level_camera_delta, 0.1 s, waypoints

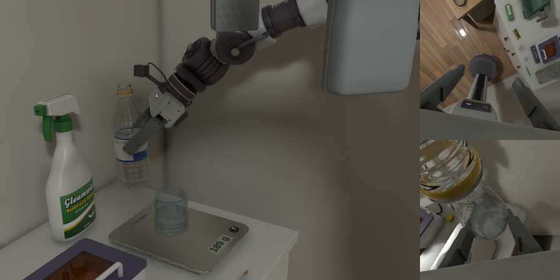R -163 365 898, -69 72 -10, -15 -1 99, 59. L 27 24 185, 0 100 0, -27 0 96, 104. Camera 508, 0 37 93, 100 0 0

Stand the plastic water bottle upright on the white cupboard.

R484512505501501499493 L501500499500500500500
